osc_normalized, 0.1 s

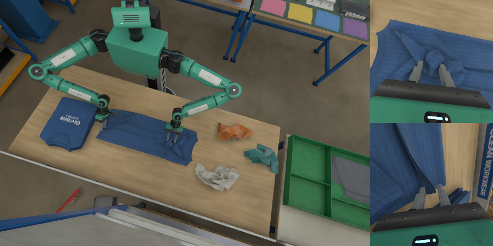R 534 -133 839, 63 0 -78, 78 0 63, 30. L 478 356 854, 60 0 -80, 0 -100 0, 40. Base. Camera 846 459 2123, -38 -4 -93, -28 96 8

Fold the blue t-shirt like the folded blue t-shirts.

[-0.018, 0.001, 0.060, 0.000, 0.066, 0.001, 0.46, -0.007, 0.004, 0.065, -0.003, 0.051, 0.014, 0.27, 0.000, 0.000, 0.000]
